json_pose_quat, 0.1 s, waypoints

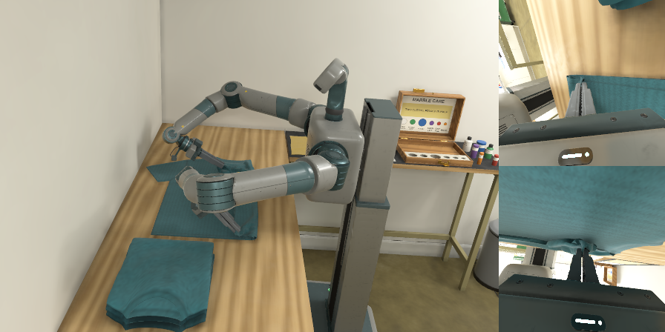R 484 -288 46, -87 -5 -50, 6 -100 0, 4. L 372 198 31, -67 -4 -74, 74 5 -67, 2. Base. Camera 294 1627 977, 3 -90 -44, -100 -6 6
{"right": {"position": [0.484, -0.288, 0.046], "rotation": [0.016, 0.865, 0.027, -0.501], "gripper": 0.004}, "left": {"position": [0.372, 0.198, 0.031], "rotation": [0.248, -0.640, -0.680, 0.260], "gripper": 0.002}, "base": [0.000, 0.000, 0.000]}

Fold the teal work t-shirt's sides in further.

{"right": {"position": [0.496, -0.286, 0.045], "rotation": [0.014, 0.867, 0.025, -0.497], "gripper": 0.003}, "left": {"gripper": 0.000}}
